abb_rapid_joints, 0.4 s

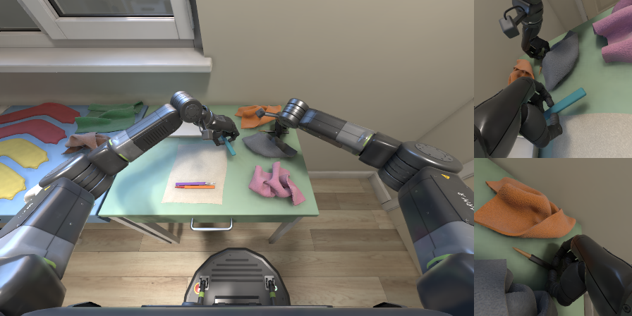R joints 75 32 -81 79 -141 65 -115, 641 -174 756, 0 0 -100, 99 -16 0, 1, tips 17 35 106, 19 56 108, 6 45 64, -10 42 58, -22 41 52. L joints 67 28 -62 87 71 -64 -14, 548 41 798, 1 0 -100, -45 89 0, 4, tips 18 -33 106, 18 -60 108, 6 -44 65, -10 -43 57, -22 -42 52. Torso joints 215. Base. Head 0 48. Camera 130 0 1291, 58 0 -82, 0 -100 0
T_ROB_R: MoveAbsJ [75.2,31.9,-80.5,79.4,-140.7,65.4,-115.2], vmax, fine, tool0;
T_ROB_R: g_MoveTo 0.6;
T_ROB_R: Set_thumb [17.3,34.6,105.9];
T_ROB_R: Set_index [19.0,55.7,107.5];
T_ROB_R: Set_middle [6.5,44.7,64.4];
T_ROB_R: Set_ring [-10.0,41.7,57.6];
T_ROB_R: Set_little [-21.7,41.4,52.2];
T_ROB_L: MoveAbsJ [66.7,27.8,-62.0,87.5,70.6,-64.1,-14.0], vmax, fine, tool0;
T_ROB_L: g_MoveTo 4.2;
T_ROB_L: Set_thumb [17.9,-32.8,106.2];
T_ROB_L: Set_index [18.4,-59.7,108.2];
T_ROB_L: Set_middle [6.2,-44.3,64.6];
T_ROB_L: Set_ring [-10.5,-42.5,57.0];
T_ROB_L: Set_little [-22.0,-41.5,51.8];
Set_torso [215.4];
Set_base [0.0,0.0,0.0];
Set_head [0.1,47.9];

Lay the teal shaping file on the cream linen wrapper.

T_ROB_R: MoveAbsJ [75.3,31.9,-80.5,79.5,-140.7,65.5,-115.2], vmax, fine, tool0;
T_ROB_R: g_MoveTo 0.0;
T_ROB_R: Set_thumb [18.3,37.8,104.7];
T_ROB_R: Set_index [19.6,51.8,105.7];
T_ROB_R: Set_middle [6.5,44.8,64.4];
T_ROB_R: Set_ring [-10.4,41.2,58.0];
T_ROB_R: Set_little [-21.4,41.4,52.1];
T_ROB_L: MoveAbsJ [63.7,34.7,-63.0,101.5,59.3,-64.2,7.8], vmax, fine, tool0;
T_ROB_L: g_MoveTo 0.0;
T_ROB_L: Set_thumb [18.2,-35.8,104.7];
T_ROB_L: Set_index [19.1,-55.8,106.2];
T_ROB_L: Set_middle [6.1,-44.3,64.5];
T_ROB_L: Set_ring [-10.6,-42.8,56.9];
T_ROB_L: Set_little [-21.4,-40.7,52.4];
Set_head [0.2,48.0];
